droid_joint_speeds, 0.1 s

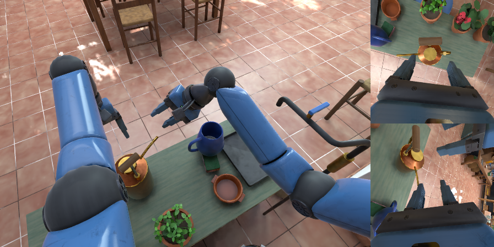R joints -10 27 86 33 -81 64, 661 7 390, 37 62 -69, 62 39 68, 40. L joints -3 61 30 3 -109 11, 665 168 377, -31 -4 -95, -13 99 0, 80. Torso joints 697. Camera 293 110 902, 51 -25 -82, -47 -88 -2

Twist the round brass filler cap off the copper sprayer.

[0.00, 0.00, -0.01, 0.00, 0.01, 0.00, 0.57, 0.00, 0.00, -0.01, 0.00, 0.01, 0.00, 0.15, -0.097]
